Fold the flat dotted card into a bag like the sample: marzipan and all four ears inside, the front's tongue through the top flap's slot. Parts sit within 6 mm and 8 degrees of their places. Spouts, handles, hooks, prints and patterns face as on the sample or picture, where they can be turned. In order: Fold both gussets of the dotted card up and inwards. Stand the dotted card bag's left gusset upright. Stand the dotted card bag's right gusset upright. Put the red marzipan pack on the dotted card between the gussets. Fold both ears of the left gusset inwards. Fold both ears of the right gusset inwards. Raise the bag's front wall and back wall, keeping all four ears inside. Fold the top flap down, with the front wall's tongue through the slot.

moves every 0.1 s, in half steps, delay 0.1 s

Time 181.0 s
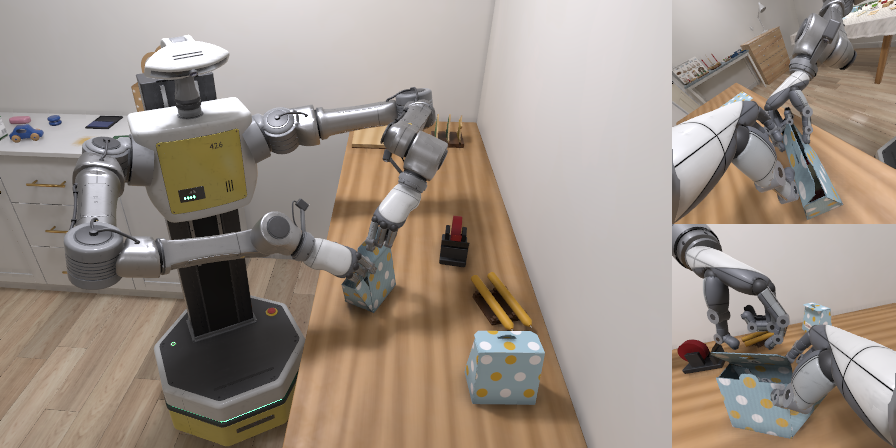C533 R512676473547574548578490439021t515526634i518579635m507549568r489547560e382639439 L521665481481598509550502587028t515480622i517420623m507453580r489457571e553622584

Rt495512497 L471518519482500475500t500497500i501505499m500500498r500500498
Rt495512497 L475514513485500478500t500493499i501508498m500500496r500500497
Rt495512497 L482514509491500486500t500491498i501509498r500500497
Rt494513497i500489498 L489510506t500500501i499495501m500500502r500500502
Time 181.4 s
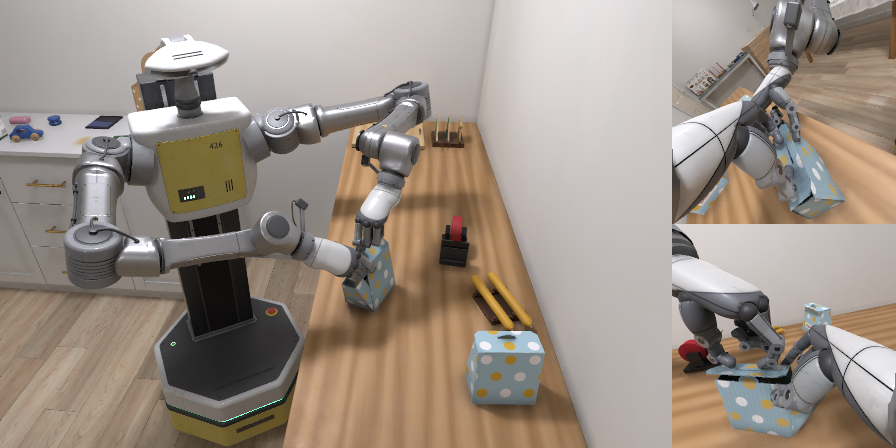C533 R512676473547574548579489439022t514526634i518578635m507549568r489547560e382639439 L516669484498600498550503586020t515476622i518427622m507453577r489457569e552620591

Rt494513497 L493506505t499504501
Rt494512497 L494502502t499506501
Rt495512497 Lt499504501
Rt495512497 Lt499503501
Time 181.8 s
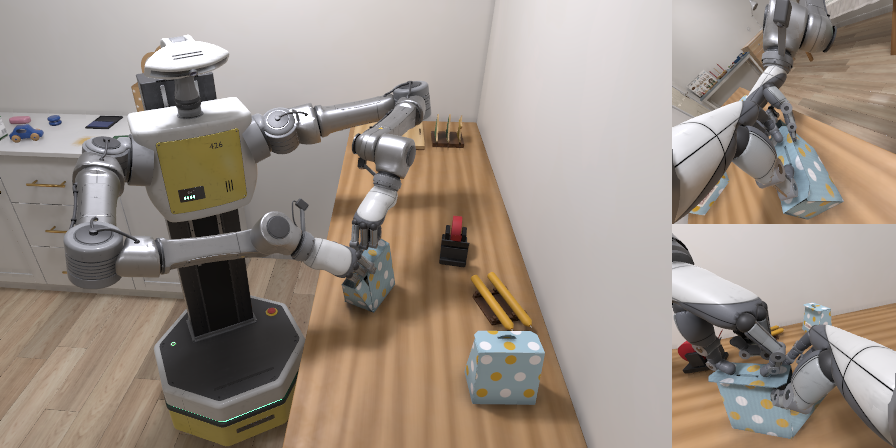C533 R512676473547574548579489439022t515526634i518578635m507549568r489547560e382639439 L515671485499600497550503586025t515478622i517420623m507453580r489457571e552620592

Rt494512497
Rt494512497
Rt494512497
Rt494512497 Lt500501500
Rt494512497
Rt494512497 L498500501
Rt494512497
Rt494512497
